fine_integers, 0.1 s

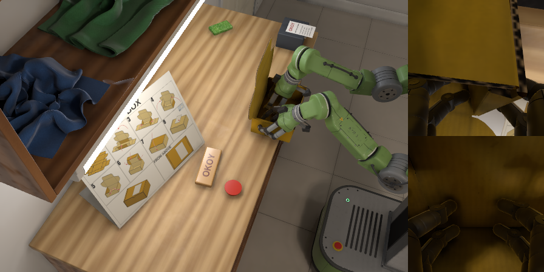R 600 -36 884, 30 2 -95, -6 100 1, 49, tips 18 -31 147, 18 34 147, -18 31 147, -18 -31 146. L 591 98 905, 65 -3 -76, -6 99 -9, 20, tips 18 19 144, 18 -17 143, -18 -15 143, -18 16 144. Base. Camera 471 967 1999, 22 -55 -81, -92 -38 0
60014,-3554,88367,-824,28390,205,4872,1831,-3098,14673,1842,3374,14662,-1842,3069,14697,-1842,-3065,14648,59134,9804,90455,-1184,24337,-830,2042,1845,1944,14438,1842,-1697,14313,-1842,-1519,14266,-1842,1618,14357,0,0,0

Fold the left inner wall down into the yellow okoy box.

59795,-3640,87078,-880,28433,74,5885,1836,-3070,14693,1842,4450,14946,-1842,3104,14703,-1842,-3134,14705,59709,10681,90328,-846,23065,123,384,1845,944,14138,1842,103,13713,-1842,-719,13966,-1842,218,13857,-4,23,7
